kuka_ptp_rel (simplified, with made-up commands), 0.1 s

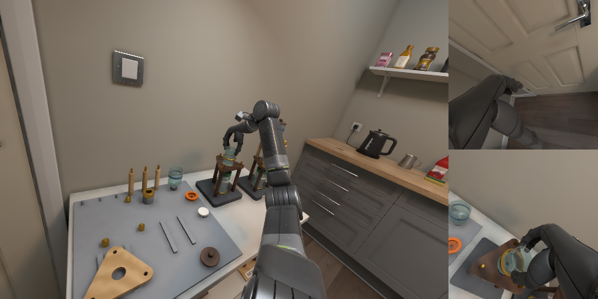R joints 8 80 64 74 58 -102 -8, 331 -743 232, -1 -2 -100, 86 -50 0, 43, tips 15 17 124, 24 74 125, 6 74 125, -10 43 55, -22 42 51. L joints 123 16 -53 77 64 -115 50, 568 79 382, 0 0 -100, -100 0 0, 96, tips 15 12 123, 21 -106 124, 4 -106 125, -13 -107 122, -28 -104 102. Torso joints 130. Base. Head -68 17. Camera 162 -90 497, 27 -89 -38, -90 -37 23

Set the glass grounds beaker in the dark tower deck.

R: PTP_REL {A1 0.03, A2 -0.33, A3 -0.15, A4 0.22, A5 -0.10, A6 0.17, A7 0.01}
R: GRIP(28.2)
